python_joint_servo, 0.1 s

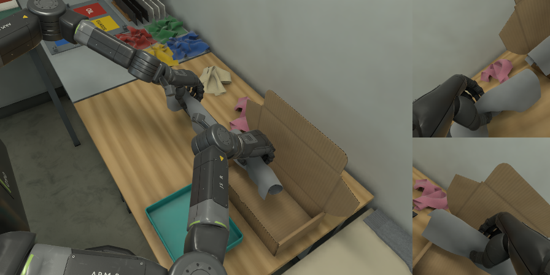R joints 69 36 -78 92 28 -63 66, 613 -149 144, 23 0 -97, 97 -1 23, 35, tips 17 18 125, 21 69 126, 4 67 126, -13 66 121, -28 63 109. L joints 88 35 -102 95 41 -59 78, 584 134 146, 14 0 -99, -99 1 -14, 33, tips 16 -20 125, 21 -69 126, 4 -68 126, -13 -65 121, -28 -62 109. Torso joints 381. Base. Camera 217 -528 841, 35 55 -76, 84 -54 0
right.servo_j([1.209, 0.623, -1.366, 1.606, 0.492, -1.108, 1.154])
right.gripper.move(0.035)
right.move_thumb(0.017, 0.018, 0.125)
right.move_index(0.021, 0.069, 0.126)
right.move_middle(0.004, 0.067, 0.126)
right.move_ring(-0.013, 0.066, 0.121)
right.move_little(-0.028, 0.063, 0.109)
left.servo_j([1.533, 0.616, -1.786, 1.664, 0.722, -1.038, 1.363])
left.gripper.move(0.033)
left.move_thumb(0.016, -0.020, 0.125)
left.move_index(0.021, -0.069, 0.126)
left.move_middle(0.004, -0.068, 0.126)
left.move_ring(-0.013, -0.065, 0.121)
left.move_little(-0.028, -0.062, 0.109)
torso.move(0.381)
base.move(0.000, 0.000, 0.000)

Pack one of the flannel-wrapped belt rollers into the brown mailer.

right.servo_j([1.210, 0.625, -1.365, 1.609, 0.493, -1.109, 1.154])
right.gripper.move(0.020)
right.move_thumb(0.017, 0.044, 0.119)
right.move_index(0.021, 0.053, 0.122)
right.move_middle(0.004, 0.059, 0.123)
right.move_ring(-0.012, 0.064, 0.121)
right.move_little(-0.028, 0.061, 0.109)
left.servo_j([1.534, 0.617, -1.785, 1.666, 0.723, -1.039, 1.363])
left.gripper.move(0.019)
left.move_thumb(0.017, -0.043, 0.119)
left.move_index(0.020, -0.056, 0.123)
left.move_middle(0.005, -0.060, 0.124)
left.move_ring(-0.012, -0.062, 0.121)
left.move_little(-0.028, -0.063, 0.109)
base.move(0.000, -0.009, 0.000)
